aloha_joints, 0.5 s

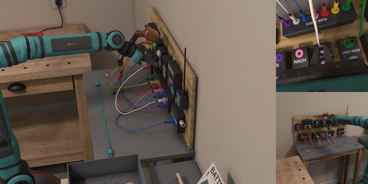R joints -29 -8 106 -27 31 34, 692 288 210, 80 17 -58, -21 98 0, 14. Camera 698 -1391 1088, -4 85 -52, 100 3 -3
[-0.505, -0.132, 1.848, -0.479, 0.540, 0.591, 0.12]

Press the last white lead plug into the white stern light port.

[-0.506, -0.134, 1.846, -0.478, 0.545, 0.591, 0.26]
